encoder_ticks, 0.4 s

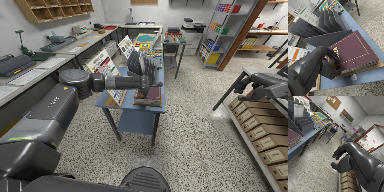R joints 127 89 -102 139 -115 71 -125, 388 -324 341, 34 -1 -94, 94 -2 34, 14, tips 15 32 124, 23 61 125, 6 62 126, -10 40 66, -22 39 59. L joints 88 19 -107 78 52 -65 86, 595 76 79, 0 0 -100, -98 -20 0, 33, tips 15 -23 124, 24 -71 125, 6 -71 125, -10 -40 66, -21 -39 60. Torso joints 376. Base. Head 8 45. Camera 73 8 601, 70 10 -71, 14 -99 0
3498,3063,893,3628,737,2858,622,14,15,32,124,23,61,125,6,62,126,-10,40,66,-22,39,59,3045,2262,831,2940,2641,1312,3032,33,15,-23,124,24,-71,125,6,-71,125,-10,-40,66,-21,-39,60,376,0,0,2048,2140,2560

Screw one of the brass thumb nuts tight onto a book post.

3497,3064,892,3627,736,2857,621,15,15,32,124,23,61,125,6,62,125,-10,40,66,-21,39,59,3057,2311,815,2998,2633,1301,3069,32,14,-24,125,24,-70,125,6,-70,125,-10,-40,65,-21,-39,60,376,0,0,2048,2139,2560
